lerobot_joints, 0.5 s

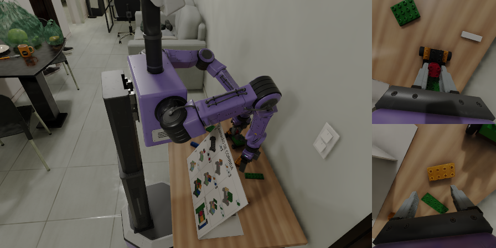R joints 115 9 14 102 -43 -26 109, 456 -193 46, 0 0 -100, 84 55 0, 80. L joints 89 4 58 71 -61 -82 0, 512 24 71, 0 17 -99, 100 1 0, 29. Torso joints 805. Base. Camera -88 -759 934, 25 71 -66, 95 -31 3
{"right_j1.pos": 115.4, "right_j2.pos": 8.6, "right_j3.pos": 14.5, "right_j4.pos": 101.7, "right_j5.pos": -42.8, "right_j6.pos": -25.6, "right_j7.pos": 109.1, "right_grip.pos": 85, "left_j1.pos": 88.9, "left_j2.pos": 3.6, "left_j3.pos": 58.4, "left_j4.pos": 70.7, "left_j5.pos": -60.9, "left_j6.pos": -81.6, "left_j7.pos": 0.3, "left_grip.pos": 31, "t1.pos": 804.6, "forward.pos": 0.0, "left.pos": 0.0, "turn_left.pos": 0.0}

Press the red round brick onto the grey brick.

{"right_j1.pos": 115.3, "right_j2.pos": 8.6, "right_j3.pos": 14.5, "right_j4.pos": 101.7, "right_j5.pos": -42.8, "right_j6.pos": -25.6, "right_j7.pos": 109.1, "right_grip.pos": 85, "left_j1.pos": 89.0, "left_j2.pos": 3.6, "left_j3.pos": 58.4, "left_j4.pos": 70.8, "left_j5.pos": -60.9, "left_j6.pos": -81.6, "left_j7.pos": 0.3, "left_grip.pos": 45, "t1.pos": 804.8, "forward.pos": -0.1, "left.pos": 0.0, "turn_left.pos": 0.0}
